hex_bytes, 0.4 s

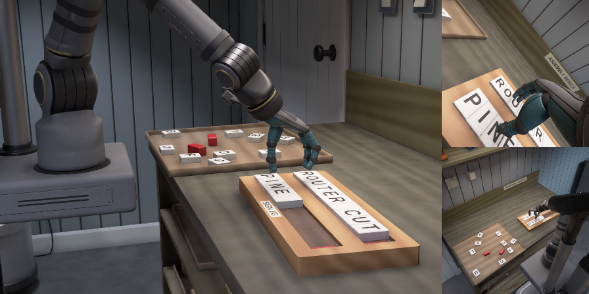R 121 296 1111, 0 100 -1, 95 0 31, 55, tips 12 5 105, 18 73 105, 4 72 105. Base. Camera 369, -1 23 97, 100 3 0

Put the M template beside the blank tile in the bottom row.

CFCA707FD8007ED5AE528800800800800800800800800800800800800
